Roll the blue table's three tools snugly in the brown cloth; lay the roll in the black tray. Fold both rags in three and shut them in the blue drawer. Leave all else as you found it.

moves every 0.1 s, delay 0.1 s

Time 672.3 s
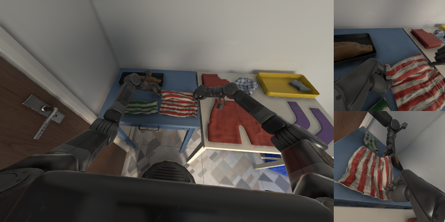C557 R547646366477595522413469540000t513543624i516553626m506545563r490543556l478542551e607593277 L493646373563567461476469408000t514456622i517447624m507455562r490457556l478458551e435611294 E505555

R503501499500500501500 L498500494
R502501498 L498499494500500499500
hold
R500499499
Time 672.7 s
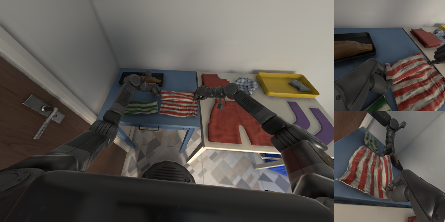C557 R548646366476594522414468540000t513543624i516553626m506545563r490543556l478542551e607594277 L492646372563567461476469408000t514456622i517447624m507455562r490457556l478458551e434612293 E505555

hold
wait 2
R500499499500500499500t506532483i507466481m500500501 Lt504476487i505527485m500500501r499500501l500500501
R500499500t504516492i503481491m500499505r500498504l500499501 L501499500t502489496i502514494m500501505r500502503l501501503
Rt502497499i500501498m500500506r500497508l501499504 Lt501505501i499498500m500501509r500501505l501502507
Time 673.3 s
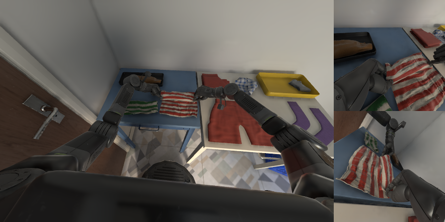C557 R548646366476594522414469540000t513543624i516553626m506545563r490543556l478542551e607594277 L492646371563567461476469408000t514456622i517447624m507455563r490457556l478458551e434612292 E505555

Rt501490500i497508499m500499508r500499506l501498505 Lt501511503i499492502m500501509r500501505l500501505
Rt502489501i497509500m500500506r500500503 L499499499t501512502i498491501r500501503l500501502
Rt501491501i497508500m500500502r500500502 L498498499t501508502i499494501r500500502l500500502
R501497499t500497500i499502500m500500502r500500502l500500502 L495498501t500502500i500498500m500500502r500500502
